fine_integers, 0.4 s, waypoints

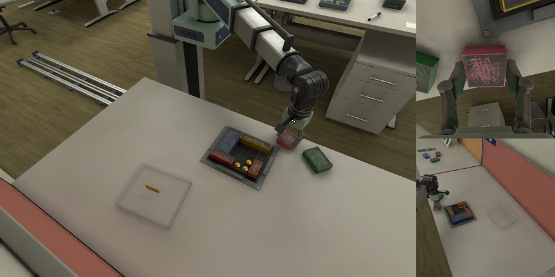R 616 -411 24, 0 0 -100, -97 25 0, 54. Camera 642 -978 648, -34 53 -78, 86 52 -2
61623,-41062,2446,19185,-24845,-37,5421

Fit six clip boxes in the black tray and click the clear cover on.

61618,-41060,3549,19189,-24846,-21,4818
